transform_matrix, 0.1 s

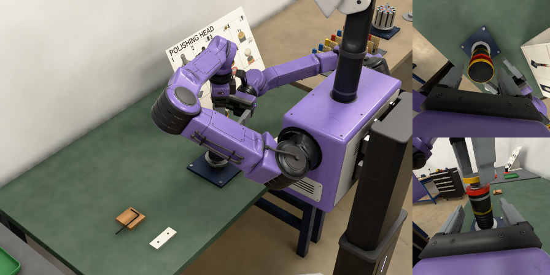R 401 17 151, -15 98 -9, 99 15 0, 80. L 392 68 211, 0 0 -100, 66 -75 0, 75. Base. Camera -400 1154 1215, 47 -61 -63, -79 -62 1
right matrix: -0.011 0.988 -0.152 0.401 0.093 0.152 0.984 0.017 0.996 -0.004 -0.094 0.151; gripper: 0.080
left matrix: 0.751 0.660 0.003 0.392 0.660 -0.751 0.001 0.068 0.003 0.001 -1.000 0.211; gripper: 0.075
base: 0.000 0.000 0.000

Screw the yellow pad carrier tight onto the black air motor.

right matrix: -0.014 0.988 -0.155 0.395 0.087 0.155 0.984 0.052 0.996 0.000 -0.088 0.148
left matrix: 0.253 0.967 0.002 0.392 0.967 -0.253 0.002 0.068 0.003 0.001 -1.000 0.209; gripper: 0.072
